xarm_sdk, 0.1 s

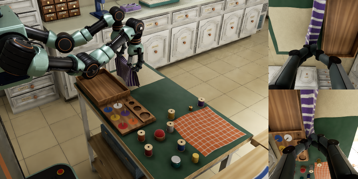R 635 -87 165, 0 0 -100, 100 0 0, 0, tips 0 -11 146, 12 1 147, -12 2 147. L 638 98 177, 0 0 -100, -100 2 0, 0, tips 0 3 144, 12 2 146, -12 -7 146. Base. Camera 5 -1091 827, 43 71 -56, 84 -54 -2
right.set_servo_cartesian([635.0, -87.4, 165.3, 179.9, 0.3, 89.8])
right.set_gripper_position(0)
right.move_thumb(0.0, -10.8, 146.4)
right.move_index(11.5, 1.3, 146.6)
right.move_middle(-11.5, 1.9, 146.7)
left.set_servo_cartesian([638.0, 98.1, 177.2, 180.0, -0.2, -91.3])
left.set_gripper_position(0)
left.move_thumb(0.0, 2.9, 144.3)
left.move_index(11.5, 1.7, 145.8)
left.move_middle(-11.5, -7.2, 146.3)
base.move(0.0, 0.0, 0.0)

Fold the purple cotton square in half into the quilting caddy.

right.set_servo_cartesian([634.5, -87.6, 165.7, 179.8, 0.2, 89.8])
right.move_thumb(0.0, 17.1, 131.1)
right.move_index(11.5, -18.3, 136.0)
right.move_middle(-11.5, -18.3, 135.9)
left.set_servo_cartesian([637.4, 97.9, 177.5, 180.0, 0.0, -91.3])
left.move_thumb(0.0, -18.4, 130.9)
left.move_index(11.5, 18.1, 136.5)
left.move_middle(-11.5, 10.5, 137.4)
base.move(-19.2, 37.5, 0.1)
